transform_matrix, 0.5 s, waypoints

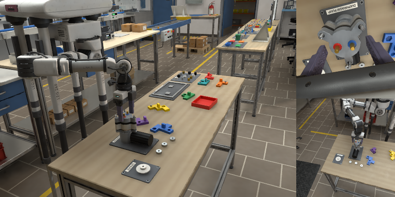R 580 -92 136, 0 -1 -100, -21 98 -1, 76. Base. Camera 1315 -788 628, -60 70 -39, 76 64 -4
matrix: -0.977 -0.213 -0.002 0.580 -0.213 0.977 -0.009 -0.092 0.004 -0.008 -1.000 0.136; gripper: 0.076
base: 0.000 0.000 0.000

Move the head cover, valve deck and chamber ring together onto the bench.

matrix: -0.977 -0.215 -0.001 0.580 -0.215 0.977 -0.010 -0.092 0.004 -0.009 -1.000 0.092; gripper: 0.036
